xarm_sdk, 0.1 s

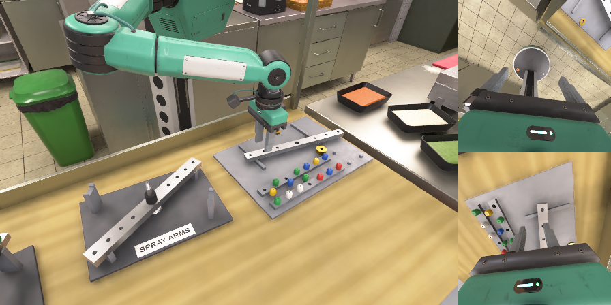R 577 -357 88, 0 0 -100, -87 49 0, 38. L 370 26 352, 1 0 -100, 0 -100 0, 110. Base. Camera 823 -899 549, -42 64 -65, 83 56 1
right.set_servo_cartesian([577.5, -357.4, 87.7, -179.9, 0.0, -119.1])
right.set_gripper_position(291)
left.set_servo_cartesian([370.4, 26.2, 352.5, 179.8, -0.4, 0.0])
left.set_gripper_position(850)
base.move(0.0, 0.0, 0.0)

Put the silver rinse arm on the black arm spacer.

right.set_servo_cartesian([598.0, -310.8, 78.8, -179.7, 0.2, -120.9])
left.set_servo_cartesian([370.4, 26.3, 352.9, 179.8, -0.4, 0.0])
base.move(0.2, 0.0, 0.0)
